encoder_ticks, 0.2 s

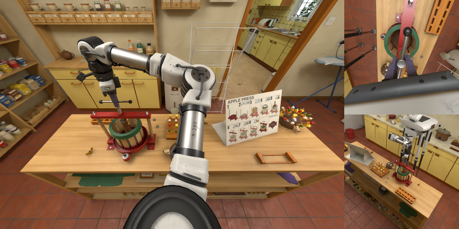R joints 19 112 -80 92 -67 99 -36, 679 262 334, 0 0 -100, 92 39 0, 21. Torso joints 671. Base. Head 0 44. Camera 253 0 667, 72 0 -70, 0 -100 0
2263,3321,1137,3094,1280,3169,1634,21,671,0,0,2048,2048,2549

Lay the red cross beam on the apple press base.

2263,3320,1137,3094,1280,3169,1634,40,671,0,0,2048,2048,2549
